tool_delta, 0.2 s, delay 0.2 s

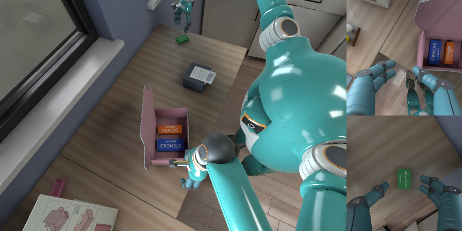R 18 722 961, -18 98 -11, -51 0 86, 65, tips 0 -42 146, 12 41 146, -12 41 147. L 15 632 128, -27 96 -1, -4 0 100, 36, tips 0 27 146, 12 -26 147, -12 -26 146. Base. Camera 824, -4 88 47, 100 4 0

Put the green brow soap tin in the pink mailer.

R494500523499500503501t500500500i500501500m500500500 L500500500500500500499t500500500i500500500m500501500 B500500500
